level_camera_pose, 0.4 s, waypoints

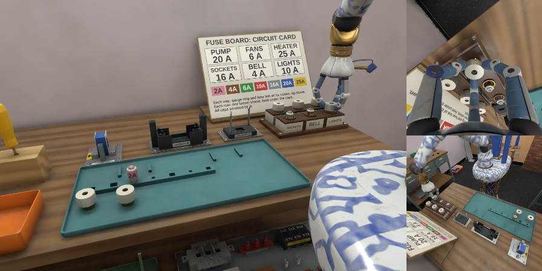R 402 290 826, 0 100 0, -74 0 -67, 34, tips 0 -25 147, 22 13 147, -22 13 147. Base. Camera 371, -2 43 90, 100 4 0
R600573456500600500426500433034t500500500i500500500m500500500 B500500500

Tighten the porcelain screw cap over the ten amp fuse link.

R600573456499600499400499496016t500520491i475485485m524486486 B500499500
